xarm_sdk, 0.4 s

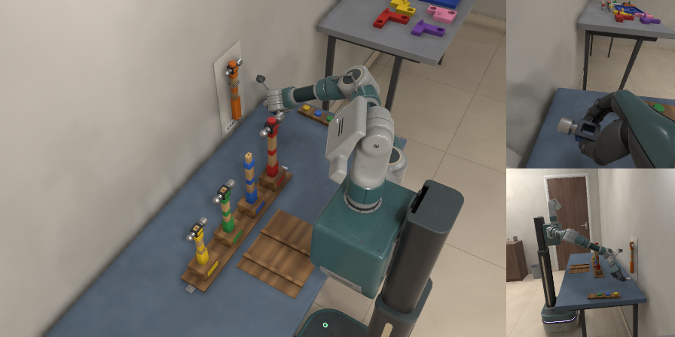R 624 -557 78, 50 -9 -86, -21 -98 -2, 23, tips 15 28 124, 24 66 125, 7 66 125, -10 43 56, -22 42 51. Base. Camera -132 639 1304, 40 -54 -74, -83 -55 -4
arm.set_servo_cartesian([624.5, -556.7, 78.0, -178.5, -30.5, -13.0])
arm.set_gripper_position(200)
arm.move_thumb(14.5, 28.3, 123.9)
arm.move_index(23.6, 65.6, 125.0)
arm.move_middle(6.5, 66.1, 124.7)
arm.move_ring(-10.0, 43.2, 55.8)
arm.move_little(-21.9, 41.7, 50.5)
base.move(0.0, 0.0, 0.0)

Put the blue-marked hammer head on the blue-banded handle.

arm.set_servo_cartesian([612.2, -504.6, 167.7, -175.7, -30.5, -29.4])
arm.set_gripper_position(70)
arm.move_thumb(17.2, 51.4, 116.1)
arm.move_index(22.5, 54.0, 121.5)
arm.move_middle(5.5, 55.5, 120.2)
arm.move_ring(-10.3, 42.6, 56.0)
arm.move_little(-21.2, 40.9, 51.2)
base.move(-0.1, -0.1, 0.0)
